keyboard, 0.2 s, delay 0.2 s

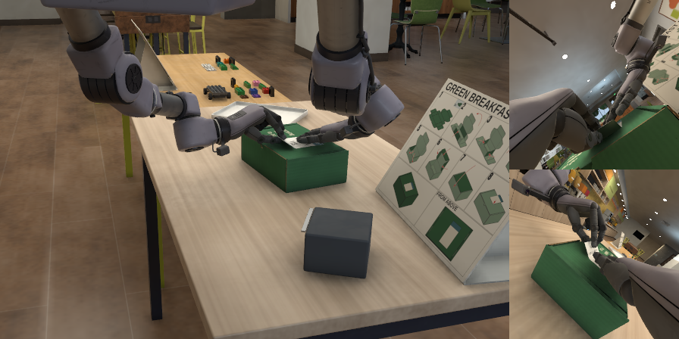R 179 495 1351, -12 98 17, -56 -20 80, 30, tips 56 104 74, 30 143 97, 5 155 101, -20 145 98, -44 120 88. L 65 442 1400, 74 57 35, -52 82 -25, 0, tips 14 -40 124, 21 -51 126, 5 -52 124, -12 -43 56, -28 -40 51. Base. Camera 1345, 0 35 94, 100 -1 0

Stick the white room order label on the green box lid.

R> f6 x1 index 0 1 -2
